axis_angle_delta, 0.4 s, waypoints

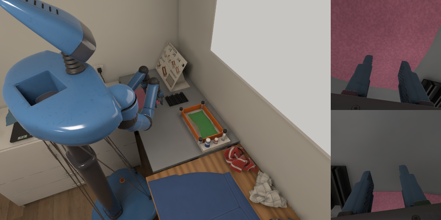R 542 78 70, 10 -3 -99, -96 28 -10, 42. L 592 243 69, 10 -3 -100, 96 -28 10, 42. Base. Camera -215 -792 1133, 49 52 -70, 70 -71 -4

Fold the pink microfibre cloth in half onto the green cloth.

right position: -1.1 12.9 -1.7; rotation: 0.19 0.49 -0.85 10.9
left position: 1.9 12.0 -1.7; rotation: 0.19 0.47 -0.86 10.8
base: 0.0 0.0 0.0
